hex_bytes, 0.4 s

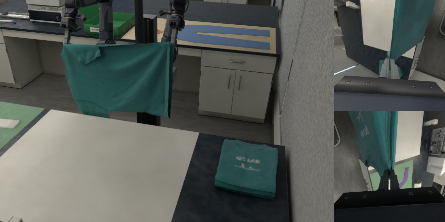R -566 679 1821, -14 83 -55, -21 -56 -80, 4. L 35 613 1656, -15 82 -55, 22 57 79, 2. Base. Camera 1128, 0 53 85, 100 0 0

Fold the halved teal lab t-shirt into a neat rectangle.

812753905800800800FFF7EB8AD909800800800FB9800800800
